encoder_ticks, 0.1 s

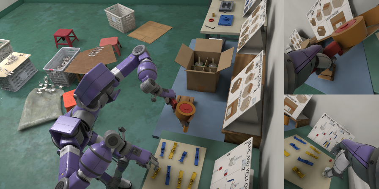R joints 122 66 -58 123 70 -90 52, 507 -239 311, 14 0 -99, 99 1 14, 62, tips 15 9 124, 24 85 125, 6 85 125, -10 41 66. L joints 154 57 -111 130 67 -95 101, 482 241 219, 2 7 -100, -84 -54 -6, 0, tips 38 -74 93, 18 -31 98, 5 -31 75, -9 -27 72. Torso joints 337. Base. Camera 835 -789 1326, -34 66 -67, 93 33 -14
3435,2797,1390,3451,2848,1020,2639,62,15,9,124,24,85,125,6,85,125,-10,41,66,3798,2699,780,3526,2813,971,3196,0,38,-74,93,18,-31,98,5,-31,75,-9,-27,72,337,0,0,2048

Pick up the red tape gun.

3434,2797,1390,3452,2847,1021,2640,61,15,8,124,24,85,125,6,85,125,-10,41,66,3781,2753,856,3533,2787,1006,3065,0,33,-91,71,18,-30,97,5,-32,71,-9,-27,69,338,0,0,2048
